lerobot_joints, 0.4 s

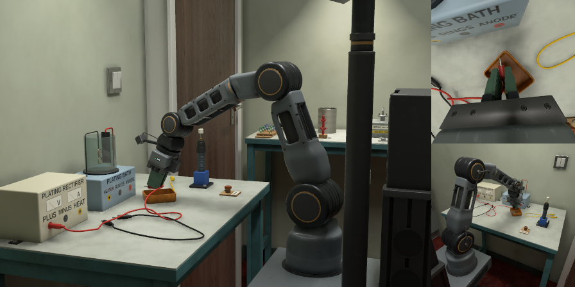R joints 11 13 106 8 40 -17, 540 -75 55, 38 2 -92, 2 -100 -1, 10. Torso joints 345. Base. Camera -190 1320 416, 36 -92 -16, -93 -36 -1
{"j1.pos": 10.9, "j2.pos": 12.5, "j3.pos": 105.9, "j4.pos": 8.2, "j5.pos": 39.9, "j6.pos": -17.2, "grip.pos": 11, "t1.pos": 344.6, "forward.pos": 0.0, "left.pos": 0.0, "turn_left.pos": 0.0}

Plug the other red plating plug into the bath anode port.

{"j1.pos": 10.3, "j2.pos": 19.8, "j3.pos": 94.6, "j4.pos": 5.4, "j5.pos": 47.4, "j6.pos": -14.9, "grip.pos": 0, "t1.pos": 344.6, "forward.pos": -0.1, "left.pos": 0.0, "turn_left.pos": 0.0}
